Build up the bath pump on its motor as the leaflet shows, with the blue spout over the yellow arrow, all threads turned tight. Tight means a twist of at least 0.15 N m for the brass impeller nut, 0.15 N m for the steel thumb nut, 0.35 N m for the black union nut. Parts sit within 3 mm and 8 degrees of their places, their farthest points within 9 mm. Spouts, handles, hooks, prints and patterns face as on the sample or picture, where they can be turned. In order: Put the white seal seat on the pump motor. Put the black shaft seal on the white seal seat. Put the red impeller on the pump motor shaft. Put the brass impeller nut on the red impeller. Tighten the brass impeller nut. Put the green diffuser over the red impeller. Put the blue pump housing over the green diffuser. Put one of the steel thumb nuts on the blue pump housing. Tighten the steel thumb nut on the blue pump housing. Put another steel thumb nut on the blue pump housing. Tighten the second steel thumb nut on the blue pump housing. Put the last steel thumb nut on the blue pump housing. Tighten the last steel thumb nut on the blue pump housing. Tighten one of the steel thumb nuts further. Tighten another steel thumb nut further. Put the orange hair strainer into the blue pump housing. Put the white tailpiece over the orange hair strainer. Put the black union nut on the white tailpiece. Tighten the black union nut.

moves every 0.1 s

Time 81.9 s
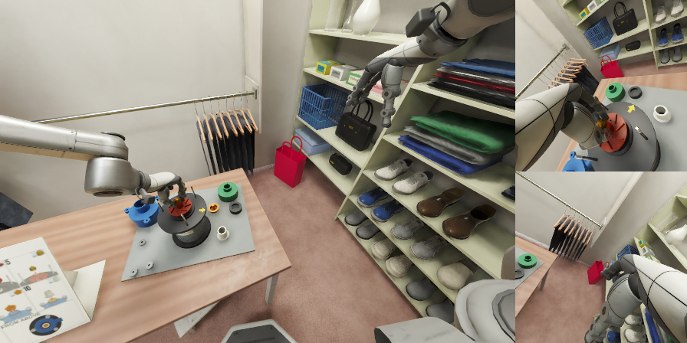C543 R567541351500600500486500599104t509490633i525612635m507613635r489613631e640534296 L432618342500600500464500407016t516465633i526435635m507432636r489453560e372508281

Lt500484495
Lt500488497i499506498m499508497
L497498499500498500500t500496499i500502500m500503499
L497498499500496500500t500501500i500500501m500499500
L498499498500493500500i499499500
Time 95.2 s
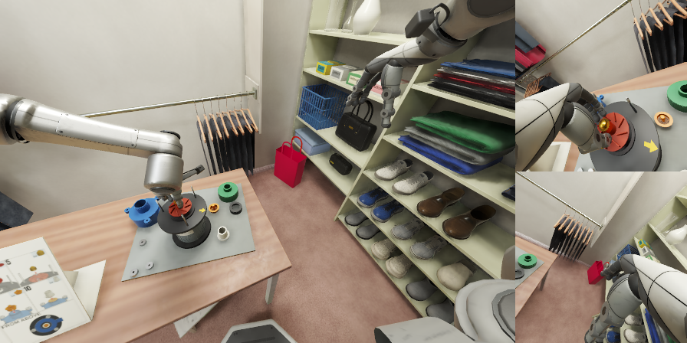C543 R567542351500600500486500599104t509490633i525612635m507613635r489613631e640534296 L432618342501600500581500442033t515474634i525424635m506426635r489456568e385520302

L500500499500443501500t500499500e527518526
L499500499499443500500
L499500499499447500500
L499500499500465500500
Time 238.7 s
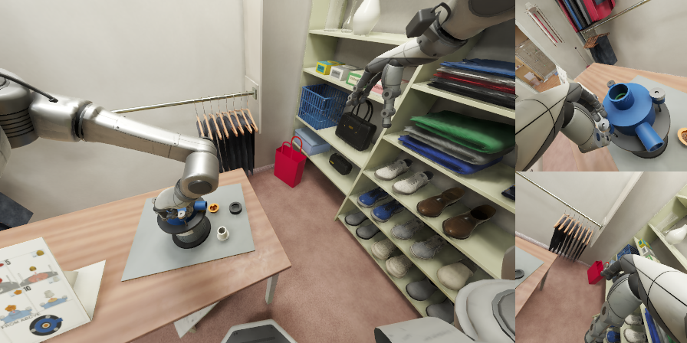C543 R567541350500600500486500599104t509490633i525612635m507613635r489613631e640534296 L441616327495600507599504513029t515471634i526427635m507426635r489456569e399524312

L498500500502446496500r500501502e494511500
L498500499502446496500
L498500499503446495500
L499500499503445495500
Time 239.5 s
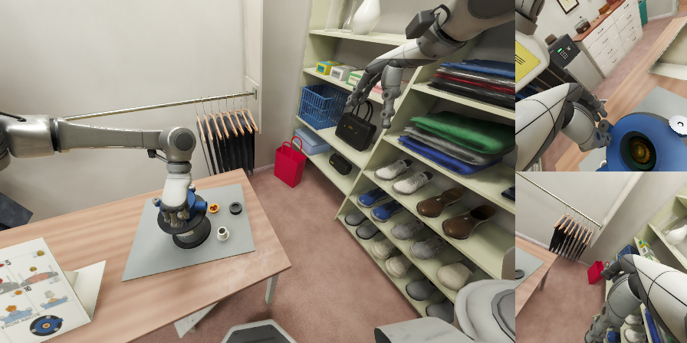C543 R567542350500600500486500599104t509490633i525612635m507613635r489613631e640534296 L441616327495600507490493599030t515472634i526427635m507426635r489457571e382535303

L498500499503446495500
L499499499503446495500
L499499499503445495500
L499499499503445495500
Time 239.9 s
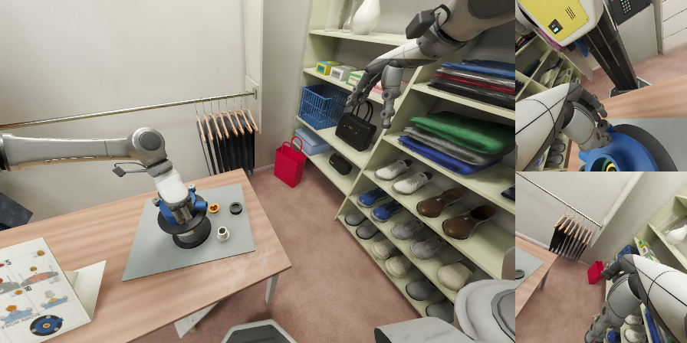C543 R567542350500600500486500599104t509490633i525612635m507613635r489613631e640534296 L441616327495600507424492564030t515472634i526427635m507426635r489457572e368536289

L500499499503449495500
L500499499503467496500
L500499500502486498500
hold
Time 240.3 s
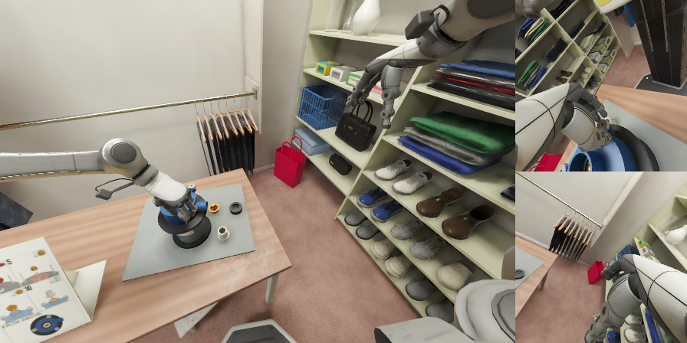C543 R567542351500600500486500599104t509490633i525612635m507613635r489613631e641534297 L441616327495600507402494521030t515472634i526427635m507426635r489457572e361535278

hold
L500499499
hold
hold
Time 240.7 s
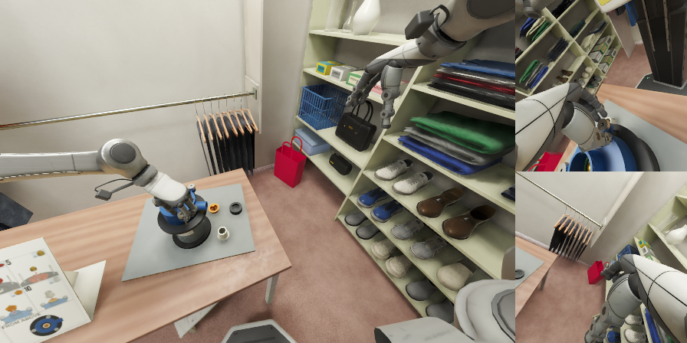C543 R567542350500600500486500599104t509490633i525612635m507613635r489613631e640534296 L441616327496600507402494520030t515472634i526427635m507426635r489457572e361535278

L500499498
hold
hold
L500499498500502500500t500497500i500501500m500502500
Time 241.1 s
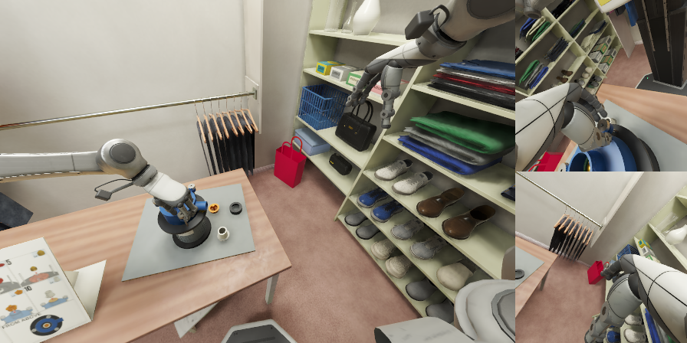C543 R567542351500600500486500599104t509490633i525612635m507613635r489613631e640534296 L441616327496600507402494520030t515472634i526427635m507426635r489457572e361535278

L500499498500505500500t501494500i500505500m500505500
L500500498500512501500
L500500499499522502500t501495500i500505500m500505500e512501519
L500499500498537503500t500495498i499502499m500502499
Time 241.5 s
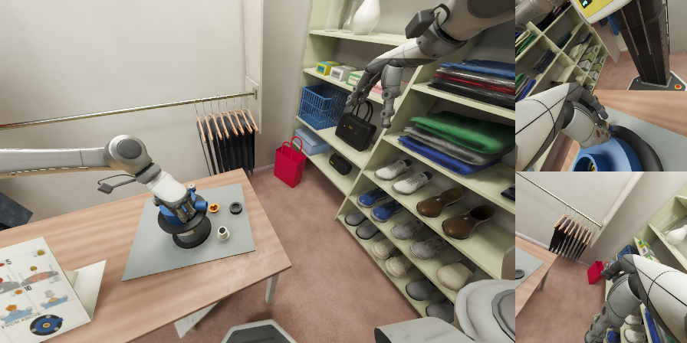C543 R567541351500600500486500599104t509490633i525612635m507613635r489613631e640534296 L441615327496600507410493543019t516467635i526432635m507431636r489457572e363535281

L500499501498549504500t502481494i499507498m499508497r500499498
L500499500498555505500t503469487i498513495m499514493r500500497
L501499500497557505500t504466486i498514495m499516493r500500497
L502499499497557505500t503467485m499516492r500500497e540498540
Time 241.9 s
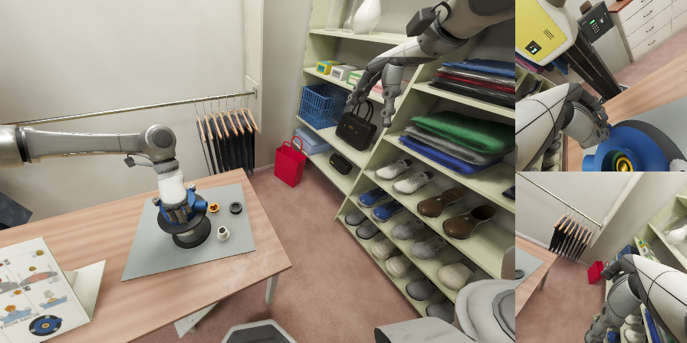C543 R567541350500600500486500599104t509490633i525612635m507613635r489613631e640534296 L441616327496600508457492590014t516464634i525436634m506432634r489457569e375536296

L502498499498557505500t503469486i498511496m500515493r500500497
L502498498498557505500t503471487i498510496m500514494r500500497
L503498497498557506500t502474489i498508497m500513495r500500497e538489526
L502498497498558506500t502477491i499507498m499511496r500499497
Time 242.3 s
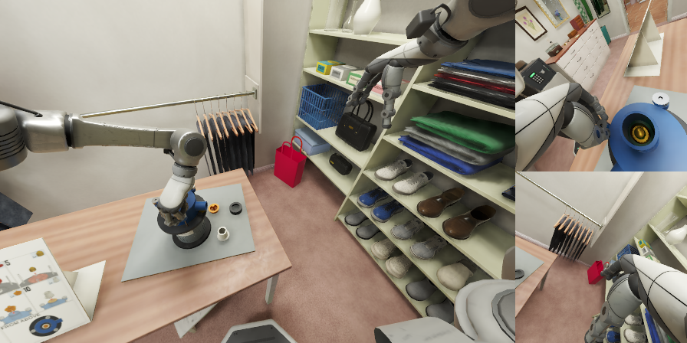C543 R567542350500600500486500599104t509490633i525612635m507613635r489613631e640534295 L441616328496600508546495589014t516464634i525435634m506432634r489457565e389533307

L502498496497558505500t501479492i499506498m500510496r500499497
L502499496497557505500t501480493r500499497
L501499495498557505500t500482494i499506498m500509497
L501498495498557505500t500483494r500499498e514481503
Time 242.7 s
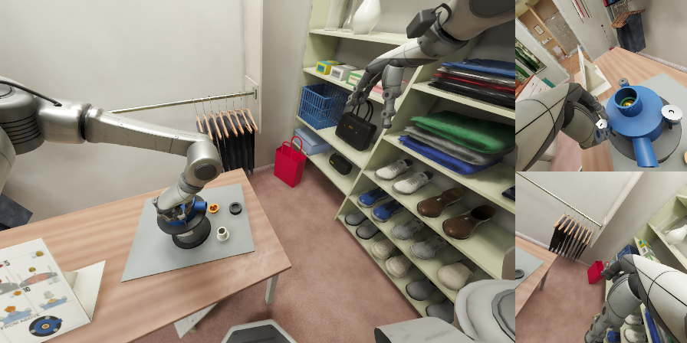C543 R567542350500600500486500599104t509490633i525612635m507613635r489613631e640534295 L441616328496600508596501528015t516464634i526434635m507431635r489455562e398528312

L500499495498557505500t500482494e508478499
L499499495497557505500t500483494m499510496r500498499e502479495
L499499495497557505500t500481493i498508497m500511495e495479491
L498499495498557504500t501479493i498509497m500512495e485479484
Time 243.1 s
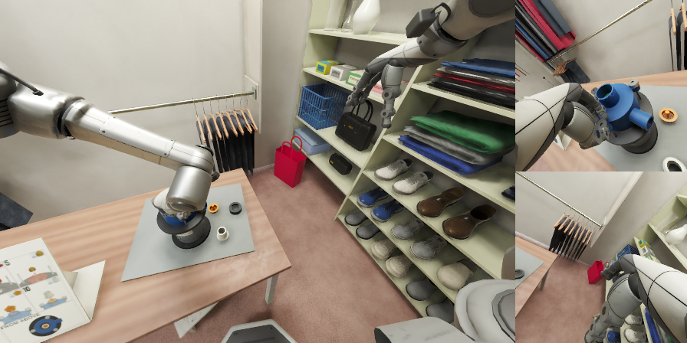C543 R567542350500600500486500599104t509490633i525612635m507613635r489613631e640534296 L442616327495600507586507450015t516463633i526434635m507431635r489453560e399519310

L497498496498558504500t501478492i498510496m500513494e477478477
L497498496498557504500t501476491i498511496m499514494e470478470
L497499496498557504500t501476491e464479463
L497498497498557504500t501477491i498510496e460479456
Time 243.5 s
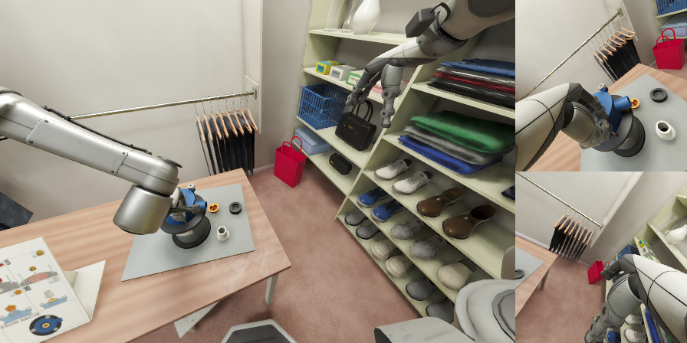C543 R567542350500600500486500599104t509490633i525612635m507613635r489613631e639534296 L442616327495600506522507403014t516463633i526434635m507431636r489453560e388510299

L497498497498558504500t500478492e458484451
L496499497498557503500t500479492m499513494e456496449
L496499498498554503500t500480493i498509497e468497458
L497498499499535501500t500480493e486495477
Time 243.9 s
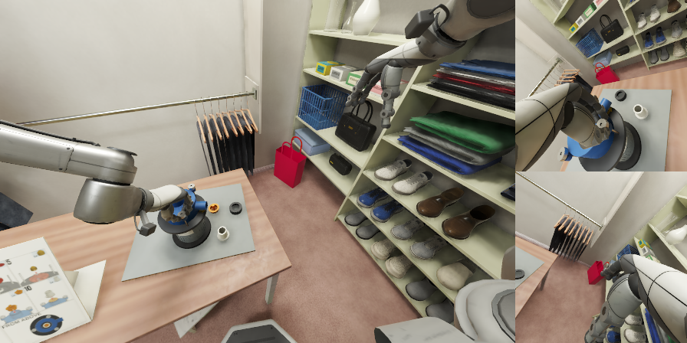C543 R567542351500600500486500599104t509490633i525612635m507613635r489613631e640534297 L442616327494600507448503415014t516463633i525434634m506431636r489453560e373506282

Lt500480493
Lt500480492
L498498500501500499500t500480493
Lt499481493
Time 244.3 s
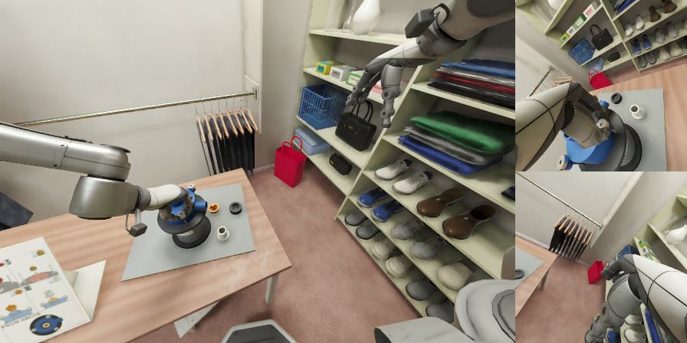C543 R567542351500600500486500599104t509490633i525612635m507613635r489613631e640534296 L441616327495600507443503418015t516463633i525434634m506431636r489453560e372505279

Lt499481493
Lt499486495i499507497m500510495
L498499500500498499500t500495499i500502500m500503499
L498499500500497499500t500501500i500499500m500499500e496506499
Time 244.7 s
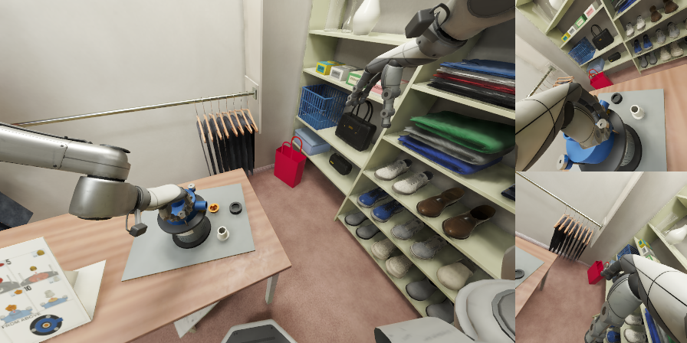C543 R567542351500600500486500599104t509490633i525612635m507613635r489613631e640534296 L441616327495600507444503417015t516464633i526434634m507431635r489453560e372506279

L498499500501494499500e493511498
L498499499501488499500i500499500m500499500
L499499499501472498500t500500499i500499500m500499500
L500499499502455497500t500502500i500497500m500497500
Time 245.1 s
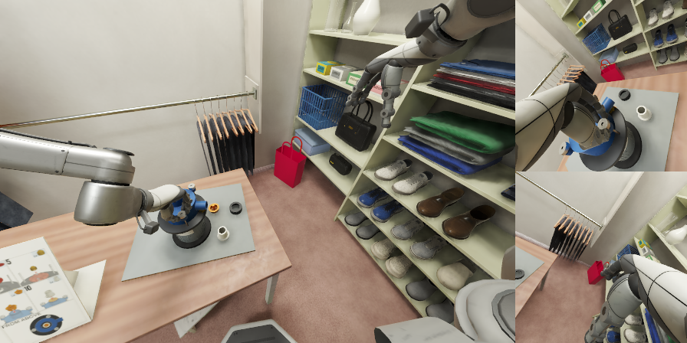C543 R567541351500600500486500599104t509490633i525612635m507613635r489613631e640534297 L441616327495600506470505405020t516465633i526431635m507428636r489453560e369511280

L500500499503446496500t499504500i499496500m500496500
L501500500503444496500m500497499e535522552
L501500499503444496500t500502500m500500499e544515553
L500499500503444497500t500501500i500501500m499499500r500501501
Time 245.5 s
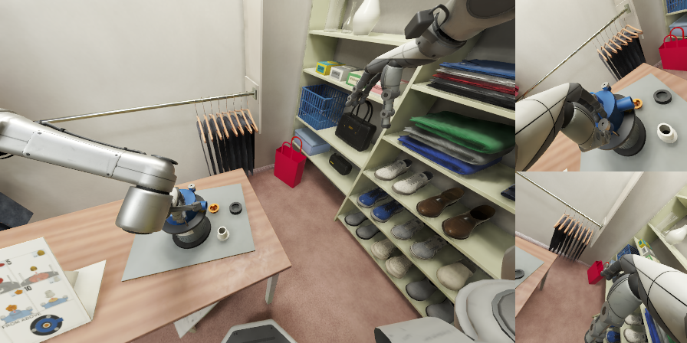C543 R567542351500600500486500599104t509490633i525612635m507613635r489613631e640534297 L442616327497600507538508408025t515469633i525427635m507428634r489453560e380521298

L499500500502443497500
L499501499502444497500t500502500r500502504e536516531
L499501498502444497500i500499500r500501506e536500524
L500499499502444497500t500502500r500501506e531492517
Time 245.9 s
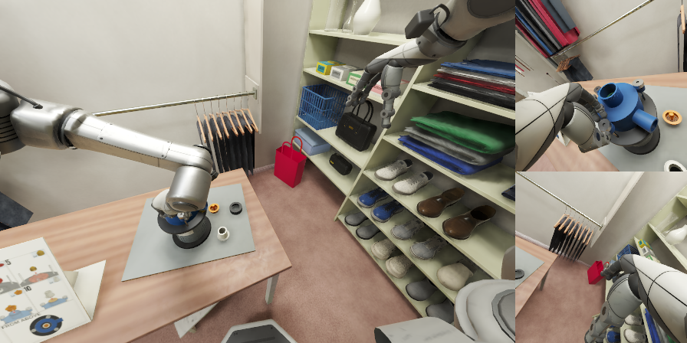C543 R567542350500600500486500599104t509490633i525612635m507613635r489613631e640534296 L441616327496600508596506473027t515470633i525428635m506426635r489455565e395526310

L500499499502444496500t500502500r500501506e521493510
L499499500502444496500t500501501m501500500r500501504e510498505
L498500500502443496500t500501501r500501503
L498500500502444495500
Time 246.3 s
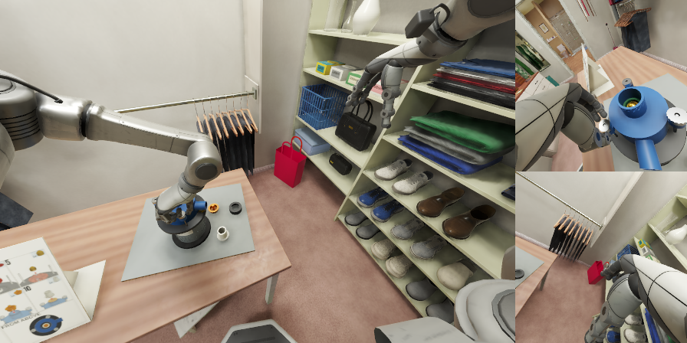C543 R567542350500600500486500599104t509490633i525612635m507613635r489613631e640534296 L441616327495600507586501550029t515472634i525427635m507426635r489457570e399525313

L498500500503444495500i501499500r500500501e481515493
L499500499503444495500
L499500499503443495500
L499500499503444495500
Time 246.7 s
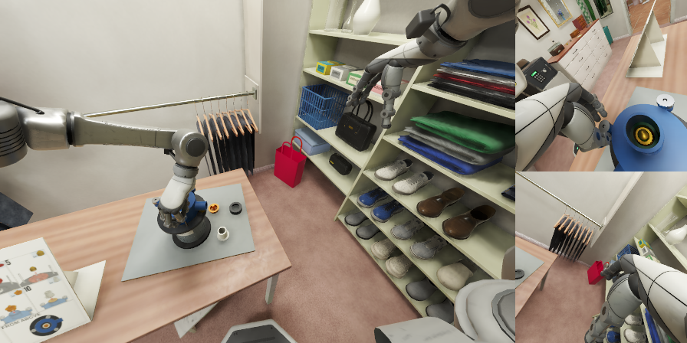C543 R567542350500600500486500599104t509490633i525612635m507613635r489613631e640534296 L441616327495600507524494597029t515472634i526427635m507426635r489456571e390532308

L498500499503443495500
L498500499503443495500
L498500499503443494500
L499500499503444494500
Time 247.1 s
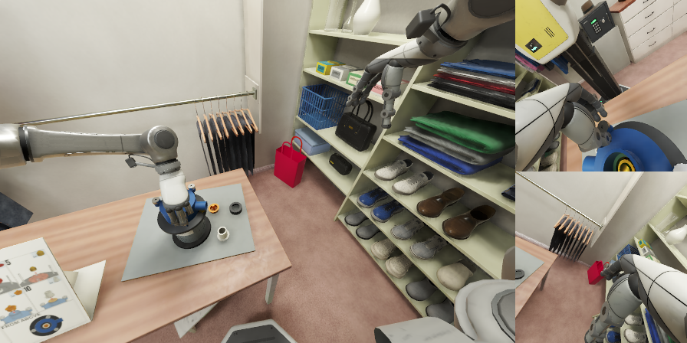C543 R567542350500600500486500599104t509490633i525612635m507613635r489613631e640534296 L441616327495600507448492585029t515472634i526426635m507426635r489456571e376535297

L499499499504444495500
L499499499504443495500
L499499499504443495500
L499499500503444495500
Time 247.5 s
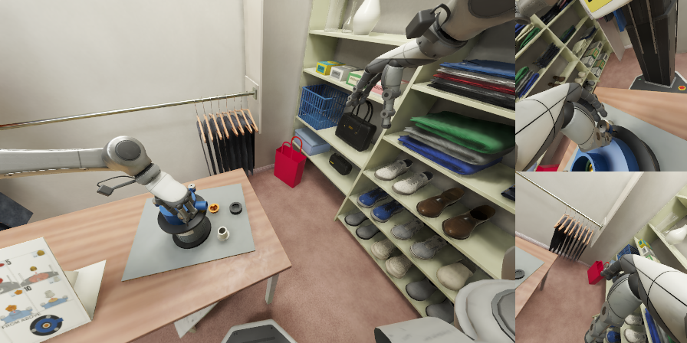C543 R567542350500600500486500599104t509490633i525612635m507613635r489613631e640534296 L441616327494600507403493521029t515472634i526426635m507426635r489456571e363535280

L500499500503448495500e485483468
L500499500504452495500
L501499500504464496500
L501498499502481497500
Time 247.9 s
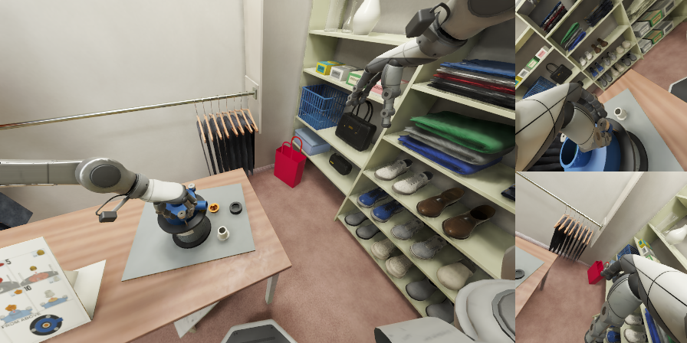C543 R567541351500600500486500599104t509490633i525612635m507613635r489613631e640534297 L441616327495600507407498463029t515472634i526426635m507426635r489456571e359526271

L501498499501495499500
hold
hold
L499500499496502498500t501496500i500502500m500503500
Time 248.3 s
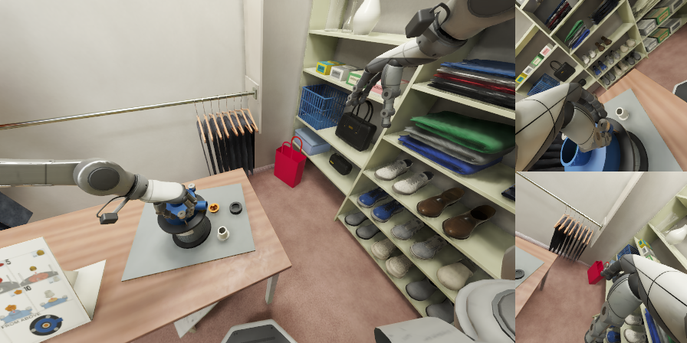C543 R567541351500600500486500599104t509490633i525612635m507613635r489613631e640534296 L441616327496600507408499462029t515472634i526426635m507426635r489456571e359525270

L499501500493503496500t501494500i500506500m500505500
L499501500494506496500i500509500
L499500500498511498500t501495500i499504500m500505500
L499500499500525500500t501496500i499504500m499500500
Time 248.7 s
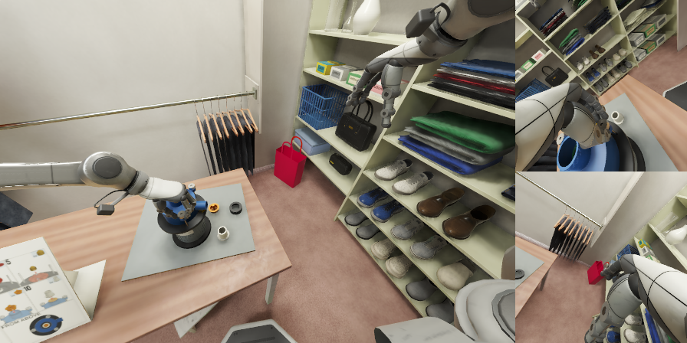C543 R567541351500600500486500599104t509490633i525612635m507613635r489613631e640534296 L441616327500600500403500474019t516466635i526432635m507430636r489456571e358530270

L499500499500540500500t501485495i498506498m499507497r500500499
L499500499500547500500t503469487i498515495m499515493r500500497
L500500500500548500500t505459478i497521491m499522489
L500499500500543500500t505460479r500500497
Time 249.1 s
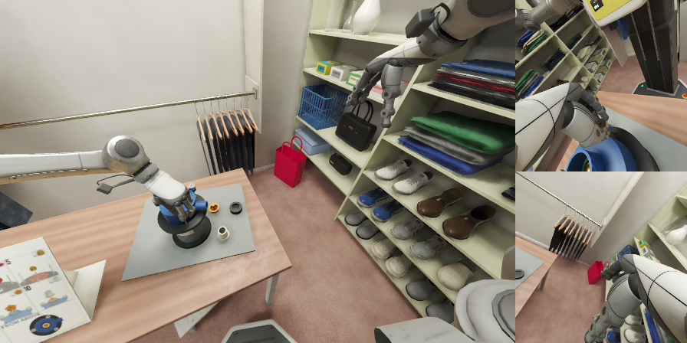C543 R567541351500600500486500599104t509490633i525612635m507613635r489613631e640534296 L441616327501600500408500538012t517462633i526437634m506431635r489456568e362538280

L501499500500535501500t505460479i496519492m499523490r500500497
L502498499500526501500t504461479i496517493m500523489r500500497e517501524
L502498499500519501500t504462480i497516493r500500497
L503499500500512501500t503465482i498514494m503519491r500499497
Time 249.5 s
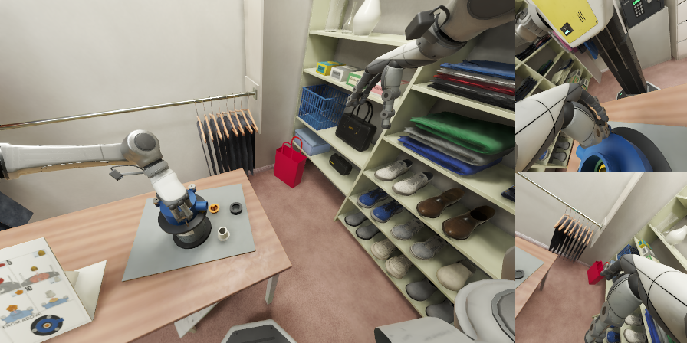C543 R567542350500600500486500599104t509490633i525612635m507613635r489613631e641534296 L440617327501600500426501567010t517462633i526439633m502433635r489456565e368540289

L503498499500508501500t502468485i498511496m504518492r500499497
Lt501471487i497508497m503515493r500499497
Lt500474489i498506498m502514494
L502499499t500477491i498505498m500513495r500499498
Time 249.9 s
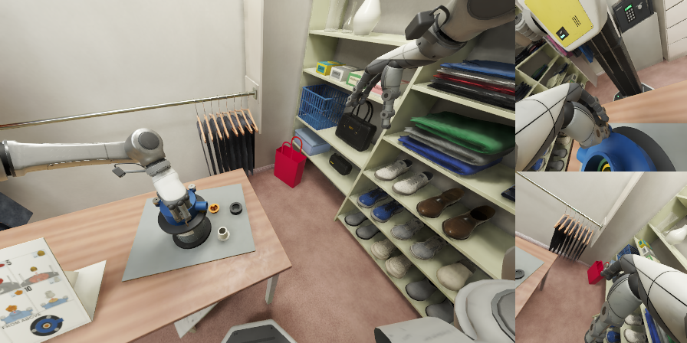C543 R568542350500600500486500599104t509490633i525612635m507613635r489613631e641534296 L441617327500600500430500571012t516463634i525439634m506432635r489455561e370540290

Lt499479492i499504498m501511495
L502499499501501500500t499481493i499503499m501510496r500498499
L502499499501504500500t499481493m500511495
L502499499500510501500t499477491i498506498m500514494
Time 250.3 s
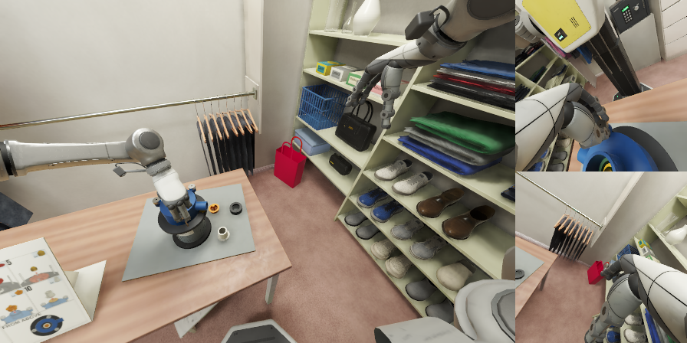C543 R568542350500600500486500599104t509490633i525612635m507613635r489613631e641534296 L441617327501600500433500574013t516464634i526438634m506431635r489453560e370540291

L502499499500524501500t500473489i498508497m499516493
L502499499501538501500t500470487i498509496m500517492
L503499500501549501500t500469486
L503499499500552501500t500469487i498508497e536494532
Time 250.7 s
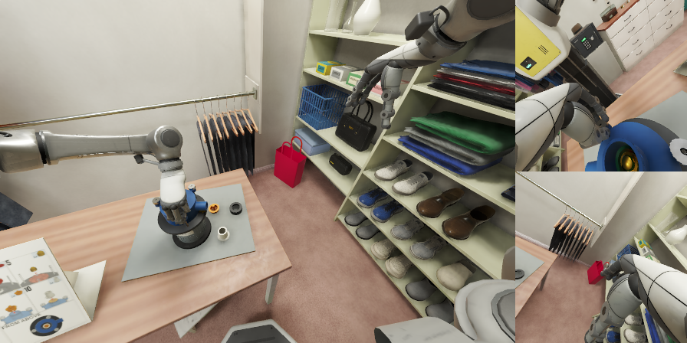C543 R567542350500600500486500599104t509490633i525612635m507613635r489613631e641534296 L441617327501600500482500598012t516464634i526439634m507432635r489453560e378541299

L503498498500546501500t500469486m499517492
L503498498500537501500t500469486
L502499497501527501500t500470487i498507497m499516493
L502499496501519501500t499472488i498506497
